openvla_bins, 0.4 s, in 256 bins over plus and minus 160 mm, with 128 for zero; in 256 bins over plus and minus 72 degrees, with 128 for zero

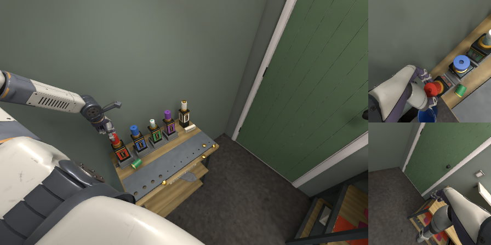R 586 271 256, 0 72 69, 53 -59 61, 96, tips 15 -12 123, 21 106 124, 4 106 125, -13 107 122, -28 104 102. L -373 76 683, 18 89 41, 46 29 -84, 35, tips 16 -22 124, 24 -71 125, 6 -72 125, -10 -40 63, -21 -39 57. Base. Head 32 44. Camera 765, 0 -72 -69

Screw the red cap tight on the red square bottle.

128 128 128 128 128 128 255 128 128 128 128 128 128 128 128 128 128 128 128 128 128 128 130 128 128 127 176 175 55 128 128 128 127 130 128 128 130 128 128 128 124 128 128 127 128 128 128 128 128
